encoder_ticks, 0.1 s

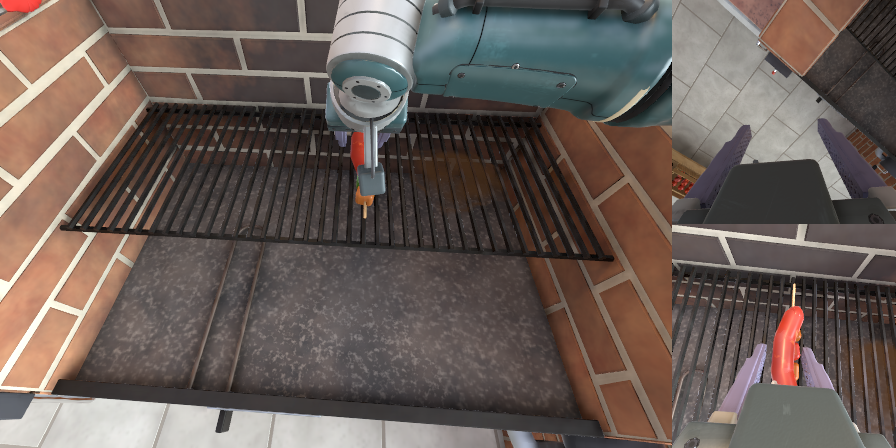R joints 14 30 -36 92 -2 -81 81, 379 -294 55, 40 -41 -82, -71 -71 1, 42. L joints 82 46 -56 75 76 -116 24, 397 295 329, 0 0 -100, 0 -100 0, 80. Torso joints 789. Camera 153 -47 331, 41 -36 -83, -66 -75 0
2213,2390,1635,3097,2025,1132,2970,42,2978,2570,1414,2902,2913,734,2325,80,789

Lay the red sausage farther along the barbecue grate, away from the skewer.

2214,2381,1630,3052,2018,1173,2971,39,2978,2570,1414,2902,2913,734,2325,80,789
